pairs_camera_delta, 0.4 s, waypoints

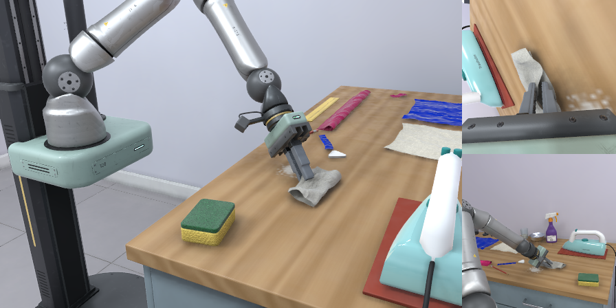R 151 45 864, 35 88 -33, -32 44 84, 9. Camera 379, -2 -93 -36

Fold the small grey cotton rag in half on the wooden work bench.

position x=+1 y=-8 z=-6 rotation rx=+0.0 ry=+0.1 rz=+0.0 grip=+14
